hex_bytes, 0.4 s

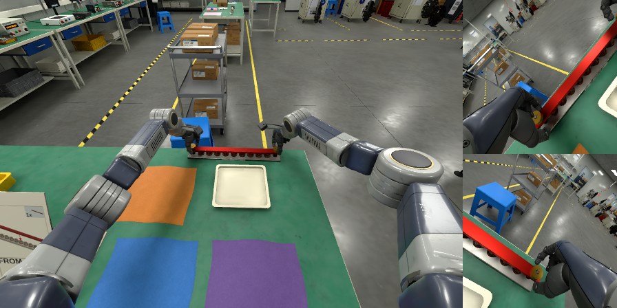R 189 554 628, 0 100 0, 2 0 100, 19, tips 7 23 125, 23 70 126, 6 44 74, -10 41 66, -22 40 60. L -157 555 632, 0 100 0, -34 0 -94, 22, tips 15 -21 124, 15 -72 125, 6 -43 74, -10 -40 66, -22 -39 59. Base. Head 0 43. Camera 611, 0 68 73, 100 0 0

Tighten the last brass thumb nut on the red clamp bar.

800800800800800800FFF82C89E7F57E575B7E1800800800800800800800800800800800800800800800C60800800800800800800800800800800800800800800800800800800800800
